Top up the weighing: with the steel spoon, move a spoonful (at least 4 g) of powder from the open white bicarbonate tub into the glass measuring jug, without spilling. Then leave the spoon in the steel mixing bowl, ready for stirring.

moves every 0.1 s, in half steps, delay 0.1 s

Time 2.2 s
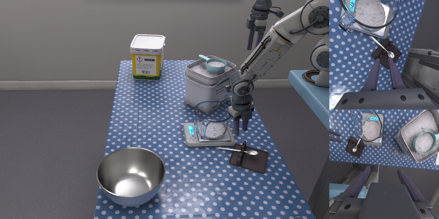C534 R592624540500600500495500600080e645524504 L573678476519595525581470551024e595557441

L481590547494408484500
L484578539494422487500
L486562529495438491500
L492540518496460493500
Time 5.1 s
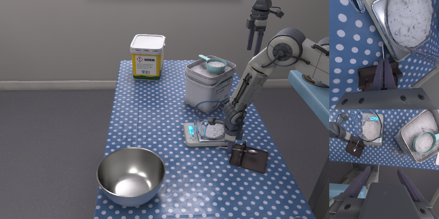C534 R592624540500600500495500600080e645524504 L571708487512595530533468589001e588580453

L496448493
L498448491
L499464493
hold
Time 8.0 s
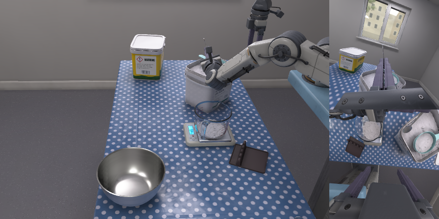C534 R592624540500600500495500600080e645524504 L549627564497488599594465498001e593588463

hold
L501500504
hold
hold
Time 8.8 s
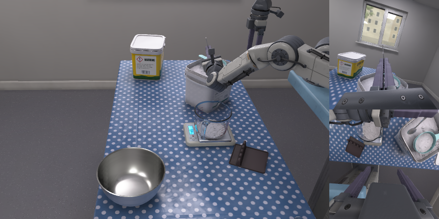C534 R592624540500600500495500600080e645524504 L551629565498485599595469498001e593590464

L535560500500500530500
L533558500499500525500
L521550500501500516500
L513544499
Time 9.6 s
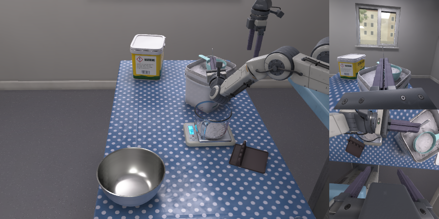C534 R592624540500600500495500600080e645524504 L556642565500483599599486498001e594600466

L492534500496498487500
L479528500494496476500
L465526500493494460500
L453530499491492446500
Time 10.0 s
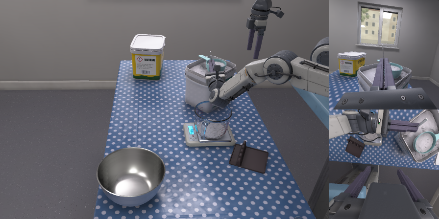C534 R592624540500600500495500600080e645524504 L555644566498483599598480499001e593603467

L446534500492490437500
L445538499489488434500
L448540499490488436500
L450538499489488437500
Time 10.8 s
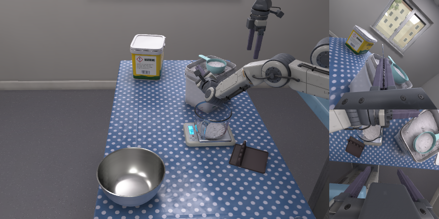C534 R592624540500600500495500600080e645524504 L540652566483499598567426511001e592605465

L472492499502502452500
L476490500505502452500
L479484500508504452500
L483482499511504452500
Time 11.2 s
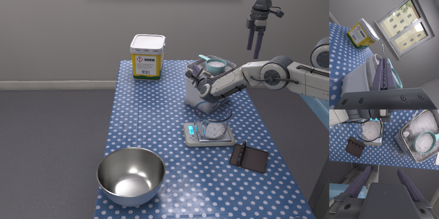C534 R592624540500600500495500600080e645524504 L535651566484502599543410509001e591608464

L486480499511504452500
L489480499512504454500
L492482500512502459500
L494486500509502468500
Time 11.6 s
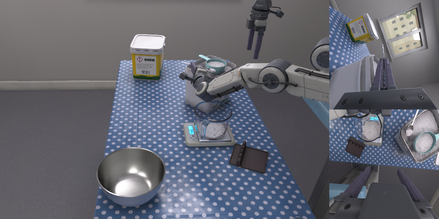C534 R592624540500600500495500600080e645524504 L533648566486500599519402502001e590610462

hold
L500494500503500489500
L500498500502500496500
hold
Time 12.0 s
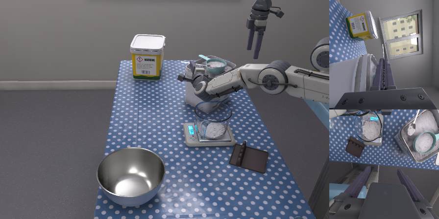C534 R592624540500600500495500600080e645524504 L533647566487499599511401500001e590610462

hold
hold
hold
L499504487500502500500
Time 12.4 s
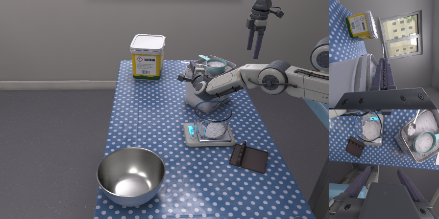C534 R592624540500600500495500600080e645524504 L533647566487498599511401500001e590610462

L498510472500504500500
L497520443501508501500
L495530418501512501500
L492540396500516503500
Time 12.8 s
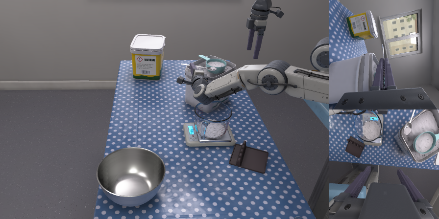C534 R592624540500600500495500600080e645524504 L533649561489498599511401499001e588609461

L491544384500518503500
L493546377500518503500
L494546375500518503500
L494546375500516503500
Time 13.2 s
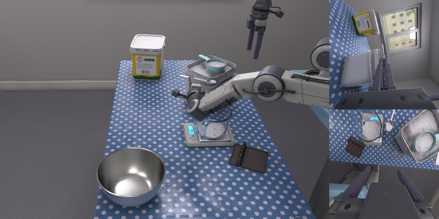C534 R592624540500600500495500600080e645524504 L531656541499498600513401498001e581611450

L494544378501516504500
L497534392504512513500
L500520411506510527500
L507498439509506546500
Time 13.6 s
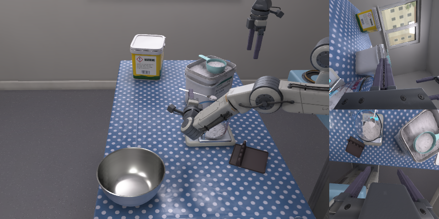C534 R592624540500600500495500600080e645524504 L530662525506497600516401497001e577614442

L516482461513504561500
L526466479518502576500
L537460488519502586500
L549456488521502592500
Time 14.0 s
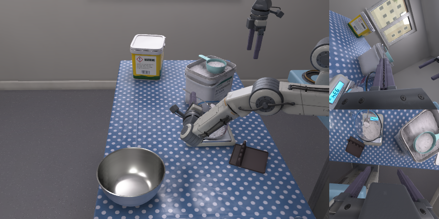C534 R592624540500600500495500600080e645524504 L533659518510492599552415488001e575611438

L560458486521500597500
L570462485524500600500
L579470482524500603500
L586478481525502605500
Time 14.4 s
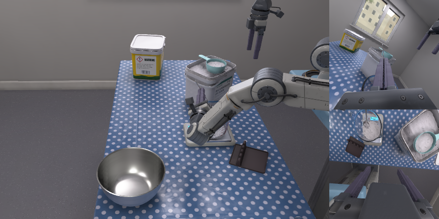C534 R592624540500600500495500600080e645524504 L543653516515486598587454480001e575603438

L589486481522502604500
L587496480522502602500
L583504481521500594500
L569508483519500577500
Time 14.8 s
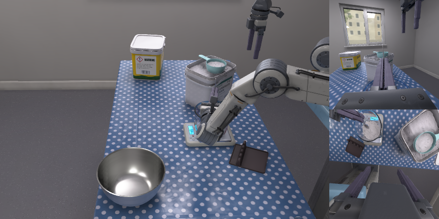C534 R592624540500600500495500600080e645524504 L556652513524485596597508477001e576598438

L552508488514502557500
L531504493508502536500
L516504496
hold
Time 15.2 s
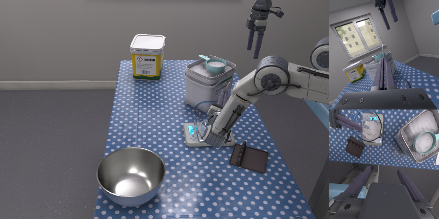C534 R592624540500600500495500600080e645524504 L563652511528485595592532478001e576596439

hold
hold
hold
hold
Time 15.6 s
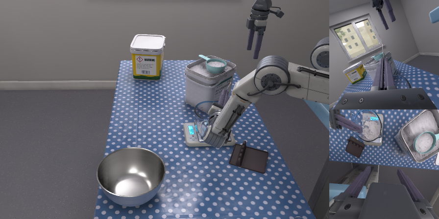C534 R592624540500600500495500600080e645524504 L563653511528486595591534478001e576596439

hold
hold
hold
L494488514500498497500
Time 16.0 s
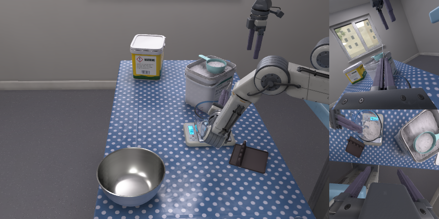C534 R592624540500600500495500600080e645524504 L563653511528486595591534478001e576596439

L484474530500498492500
L470452559501494483500
L456432586501490475500
L441416611502482466500
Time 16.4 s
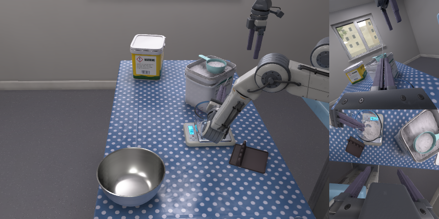C534 R592624540500600500495500600080e645524504 L559647518525484596594527480001e578594442

L432410624502476460500
L429412635503470456500
L428416641504466453500
L435426651502464452500
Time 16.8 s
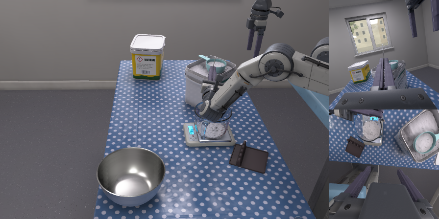C534 R592624540500600500495500600080e645524504 L550635536511480597599510491001e582591449

L443438655502462449500
L460458655501460448500
L475476647500462449500
L490496623498468456500
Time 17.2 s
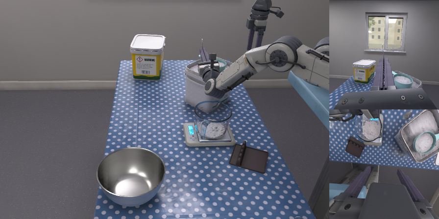C534 R592624540500600500495500600080e645524504 L542626562483480597597481513001e593590464

L499506591497476464500
L503510554498484477500
hold
hold
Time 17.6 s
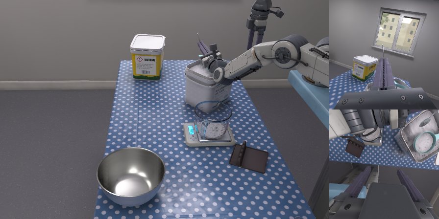C534 R592624540500600500495500600080e645524504 L542626574471485595592467522001e598591469

L500502503499498499500
hold
hold
hold
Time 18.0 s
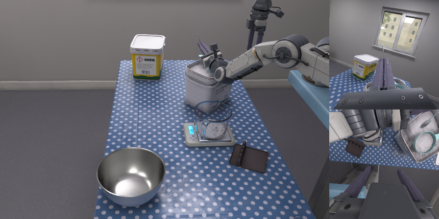C534 R592624540500600500495500600080e645524504 L542627574470486594591466524001e599591470

hold
hold
hold
hold
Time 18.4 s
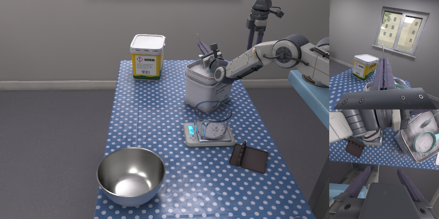C534 R592624540500600500495500600080e645524504 L542627574470486594591466524001e599591470

hold
hold
hold
hold
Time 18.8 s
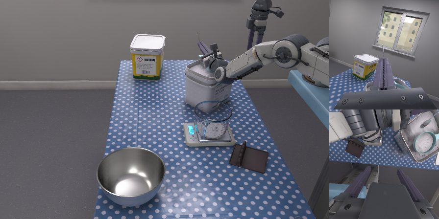C534 R592624540500600500495500600080e645524504 L542627574470486594591466524001e599591470

hold
hold
hold
hold
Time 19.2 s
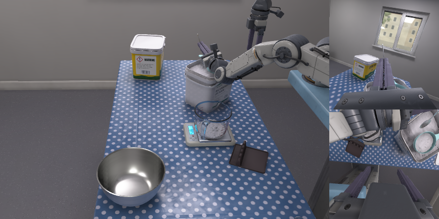C534 R592624540500600500495500600080e645524504 L542627574470486594591466524001e599591470

hold
hold
hold
hold
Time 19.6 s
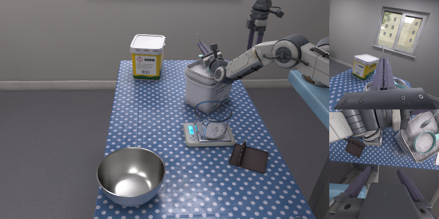C534 R592624540500600500495500600080e645524504 L542627574470486594591466524001e599591470

hold
hold
hold
hold
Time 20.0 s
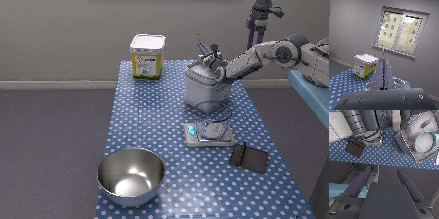C534 R592624540500600500495500600080e645524504 L542627574470486594591466524001e599591470

hold
hold
hold
hold
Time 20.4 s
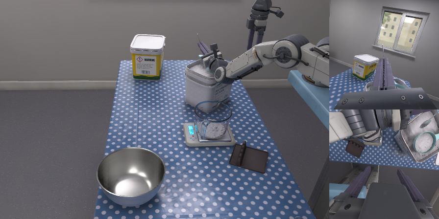C534 R592624540500600500495500600080e645524504 L542627574470486594591466524001e599591470

hold
hold
hold
hold
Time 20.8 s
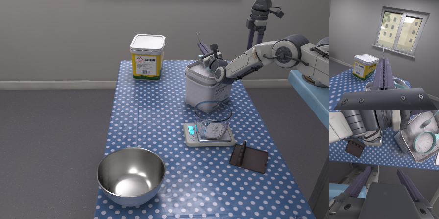C534 R592624540500600500495500600080e645524504 L542627574470486594591466524001e599591470

L507508502498500507500
L514520503498500513500
L528540507493500522500
L535554509493500528500
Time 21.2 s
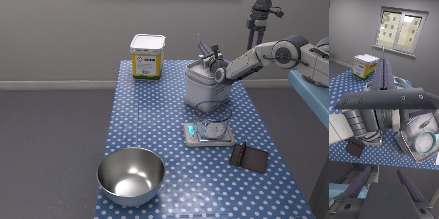C534 R592624540500600500495500600080e645524504 L543629575470485594592469524001e600592471

L536558510492500529500
L529558508495500524500
L518548505496500517500
L511544503
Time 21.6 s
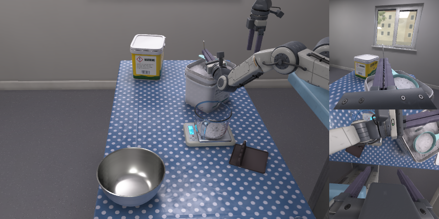C534 R592624540500600500495500600080e645524504 L548638576473485595596485525001e601599473

L506540500
L503542500
L503542500499500499500
L499542499497500497500
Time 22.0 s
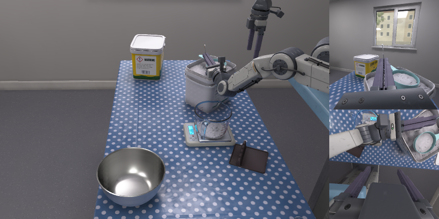C534 R592624540500600500495500600080e645524504 L549642576473483595596486525001e601603473

L490540495498498486500
L479536492500496476500
L462534486502494460500
L453534484505492449500
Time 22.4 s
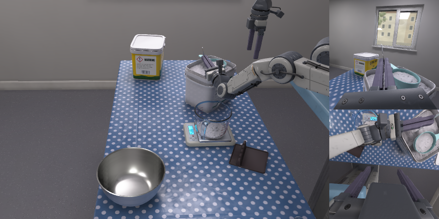C534 R592624540500600500495500600080e645524504 L547644576471483594594479525002e601607473

L446536482507490439500
L443536482507488437500
L446536482507488437500
L448534482504488439500
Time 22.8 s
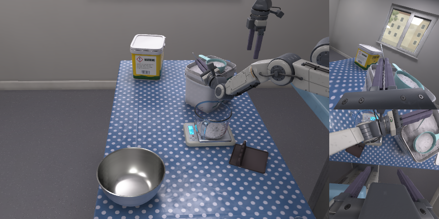C534 R592624540500600500495500600080e645524504 L539649574461490592580446528003e600608472

L453526484505490444500
L457516485508494447500
L461508487511498450500
L465502488512500451500
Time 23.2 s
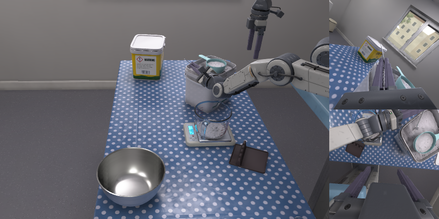C534 R592624540500600500495500600080e645524504 L532652572456499590559424527002e598608471

L472496490515502454500
L476488492518502454500
L482482495522504456500
L483480496523504457500
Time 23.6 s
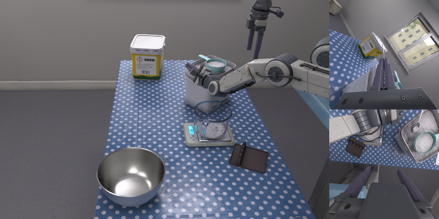C534 R592624540500600500495500600080e645524504 L528651571458502591538410520001e596607469

L486480497523504457500
L489480497525504459500
L492482497521504464500
L496486498518502473500
